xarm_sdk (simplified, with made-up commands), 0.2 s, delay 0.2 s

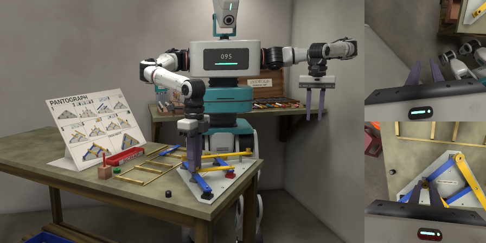R 600 -156 60, 0 0 -100, -84 55 0, 24. L 351 328 168, 0 0 -100, -32 -95 0, 31. Base. Camera 1601 -176 435, -98 -2 -22, -1 100 -2
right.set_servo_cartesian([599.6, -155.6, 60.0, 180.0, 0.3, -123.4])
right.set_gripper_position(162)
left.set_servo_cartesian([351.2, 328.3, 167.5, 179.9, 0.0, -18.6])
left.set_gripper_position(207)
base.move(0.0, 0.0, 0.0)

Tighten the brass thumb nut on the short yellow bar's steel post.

right.set_servo_cartesian([599.6, -155.6, 60.0, 179.9, 0.3, -123.2])
right.set_gripper_position(229)
